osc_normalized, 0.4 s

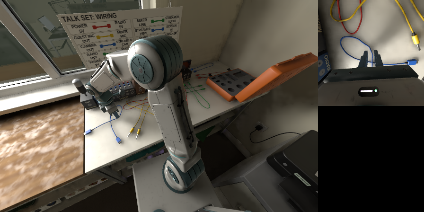R 440 249 30, 2 -7 -100, -95 -31 1, 18. Base. Camera -2 126 548, 62 -21 -75, -32 -95 0

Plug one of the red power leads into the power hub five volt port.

[0.081, -0.223, 0.296, -0.082, -0.023, -0.016, 0.67, 0.000, 0.000, 0.000]
